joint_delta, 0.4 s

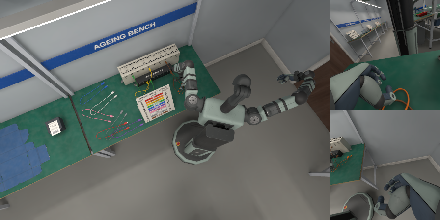R joints 140 49 -14 64 -35 -80 7, 447 -432 1146, -53 60 -60, 82 18 -54, 10, tips 14 23 91, 14 55 91, 6 37 62, -8 34 56. L joints 92 13 -21 76 -58 -47 -85, 332 270 841, -44 12 -89, 27 96 -1, 10, tips 15 -23 90, 14 -55 91, 5 -37 62, -9 -34 56. Torso joints 827. Base. Camera -414 322 2523, 30 4 -95, 22 -97 2

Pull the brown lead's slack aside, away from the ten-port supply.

R500500500500500500500499t500499500i500500500m500500500r500500500 L441503510452511504483497t500497499i501504499m500500500r500500500 B500500500
